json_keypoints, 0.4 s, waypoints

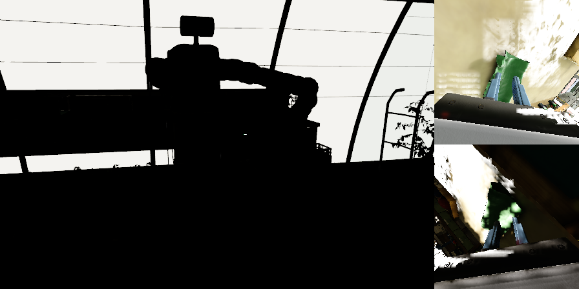R 718 119 882, 47 -41 -78, -58 53 -62, 26. L 926 135 877, 6 -53 -85, 17 -83 53, 25. Base. Camera 2051 -314 1282, -95 22 -23, 22 97 1
{"right": {"points": [661.7, 167.8, 975.5, 731.3, 106.6, 895.9, 704.7, 130.7, 867.4]}, "left": {"points": [919.5, 198.4, 978.0, 929.9, 116.0, 888.5, 922.3, 153.3, 864.6]}, "base": [0.0, 0.0, 0.000]}

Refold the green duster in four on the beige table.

{"right": {"points": [695.4, 125.5, 1009.1, 760.9, 79.0, 917.0, 729.7, 104.1, 893.7]}, "left": {"points": [922.3, 193.0, 1000.8, 942.9, 124.5, 901.9, 926.5, 161.8, 882.9]}, "base": [-0.1, 0.0, 0.000]}
